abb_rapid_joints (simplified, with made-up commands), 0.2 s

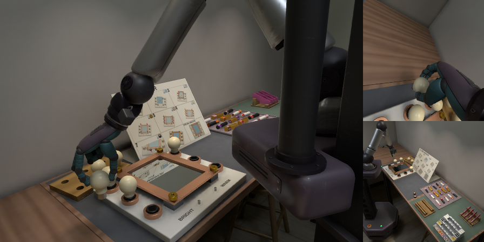R joints -46 39 25 111 25 -2 -50, 211 484 128, 0 1 -100, 6 100 1, 39, tips 15 19 124, 24 73 125, 6 74 125, -10 43 56, -22 42 51. Torso joints 732. Base. Camera -377 409 436, 93 -22 -31, -25 -97 -6
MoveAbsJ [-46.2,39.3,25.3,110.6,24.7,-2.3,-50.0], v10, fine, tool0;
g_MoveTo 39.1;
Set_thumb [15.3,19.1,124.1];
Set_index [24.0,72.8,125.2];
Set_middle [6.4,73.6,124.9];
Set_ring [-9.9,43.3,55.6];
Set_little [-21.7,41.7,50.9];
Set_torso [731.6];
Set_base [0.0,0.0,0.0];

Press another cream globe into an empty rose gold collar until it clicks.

MoveAbsJ [-34.7,36.5,36.2,122.2,19.2,-6.1,-51.9], v300, fine, tool0;
g_MoveTo 24.3;
Set_thumb [16.9,38.7,119.6];
Set_index [22.6,62.0,123.1];
Set_middle [6.3,64.3,122.5];
Set_ring [-10.0,43.6,55.5];
Set_little [-21.3,41.7,50.9];
